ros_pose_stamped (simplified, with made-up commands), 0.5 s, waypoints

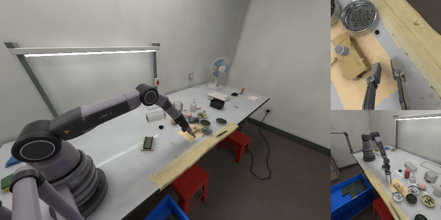R 629 -214 42, 47 -35 -81, -59 -81 1, 18. Camera 49 -442 591, 66 55 -51, 64 -77 0
pose: {position: {x: 0.6290, y: -0.2138, z: 0.0422}, orientation: {x: 0.905, y: -0.294, z: 0.293, w: 0.098}}
gripper: {position: 0.0180}

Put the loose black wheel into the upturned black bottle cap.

pose: {position: {x: 0.6919, y: -0.2552, z: 0.0340}, orientation: {x: 0.935, y: -0.167, z: 0.307, w: 0.055}}
